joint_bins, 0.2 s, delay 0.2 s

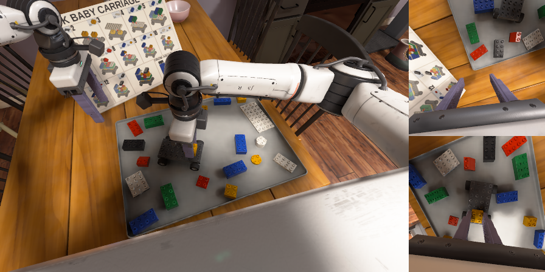R joints 68 21 -79 102 -110 97 11, 405 -43 818, 0 0 -100, 92 -39 0, 30. L joints 95 26 -107 65 -79 78 -58, 583 196 861, 0 0 -100, -100 9 0, 74. Torso joints 334. Base. Head -14 57. Camera 138 -17 1289, 53 -13 -84, -24 -97 0

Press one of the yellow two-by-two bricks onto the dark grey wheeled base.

128 128 128 128 128 128 128 0 128 128 128 128 128 128 128 147 128 128 128 128 128 128
